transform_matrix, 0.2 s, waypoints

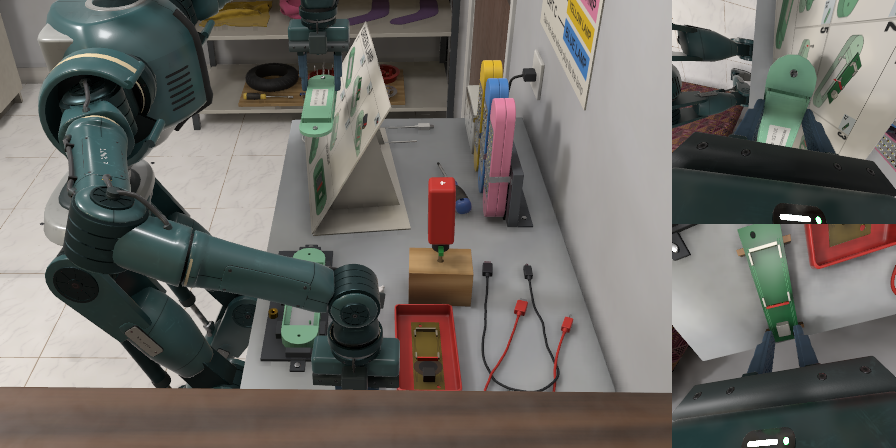R 437 -521 832, 1 0 -100, 100 -4 1, 28. L 352 127 1020, 0 0 -100, 100 0 0, 52. Base. Camera 468 -1212 1638, -6 81 -58, 100 5 -3
right matrix: 0.041 0.999 0.011 0.437 0.999 -0.041 0.004 -0.521 0.004 0.010 -1.000 0.832; gripper: 0.028
left matrix: -0.001 1.000 -0.004 0.352 1.000 0.001 -0.004 0.127 -0.004 -0.004 -1.000 1.020; gripper: 0.052
base: 0.000 0.000 0.000

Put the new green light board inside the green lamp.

right matrix: 0.049 0.999 0.010 0.436 0.999 -0.049 0.003 -0.522 0.004 0.010 -1.000 0.815
left matrix: -0.001 1.000 -0.004 0.352 1.000 0.001 -0.005 0.127 -0.005 -0.004 -1.000 1.020; gripper: 0.042
